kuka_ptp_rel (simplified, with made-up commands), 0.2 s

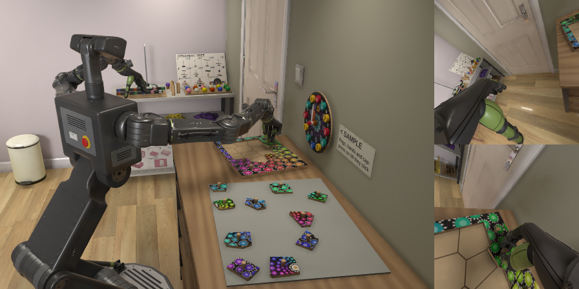R joints 81 31 -72 44 69 -57 9, 713 -310 48, -1 0 -100, 100 6 -1, 7, tips 15 36 124, 23 58 125, 6 57 125, -10 41 59, -21 41 54. L joints 88 67 -52 125 79 -99 53, 413 270 234, 0 0 -100, -100 0 0, 96, tips 15 12 123, 21 -106 124, 4 -106 125, -13 -107 122, -28 -104 102. Torso joints 366. Base. Camera -719 -1185 748, 70 59 -40, 64 -77 0

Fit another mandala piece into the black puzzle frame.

R: PTP_REL {A1 -0.51, A2 0.07, A3 0.07, A4 0.15, A5 -0.06, A6 0.42, A7 -0.17}
R: GRIP(0.0)
